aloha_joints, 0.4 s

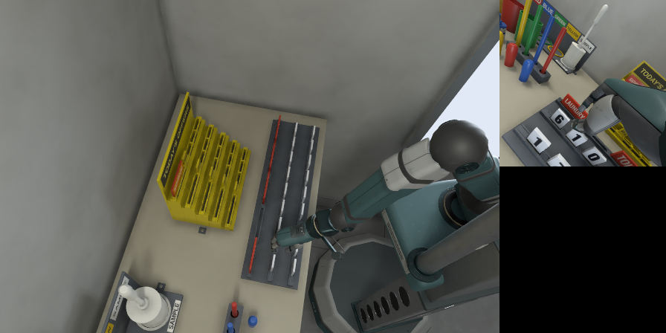R joints -84 32 131 -30 7, 90 497 102, -6 18 -98, 19 97 17, 9, tips 15 29 125, 15 65 125, 7 43 74. Torso joints 703. Base. Camera -200 691 1245, 45 -13 -88, -22 -98 3
[-1.472, 0.555, 2.293, -0.523, 0.122, 0.10, 0.015, 0.029, 0.125, 0.015, 0.065, 0.125, 0.007, 0.043, 0.074, 0.703, 0.000, 0.000, 0.000]

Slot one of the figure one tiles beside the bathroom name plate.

[-1.544, 0.580, 2.350, -0.527, 0.110, 0.10, 0.015, 0.029, 0.125, 0.015, 0.064, 0.126, 0.006, 0.043, 0.074, 0.703, 0.000, 0.000, 0.000]
